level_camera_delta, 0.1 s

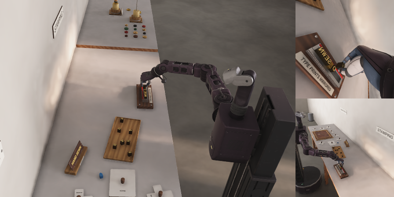R 80 1112 1688, -8 94 34, -98 -2 -17, 6, tips 13 25 104, 13 51 106, 5 37 55, -8 35 49, -18 34 44. Base. Camera 1983, 5 58 81, 100 -9 0

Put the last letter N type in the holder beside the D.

R506509523501512500494t501509498i502491497m500500500r500499501l500500500 B500500500
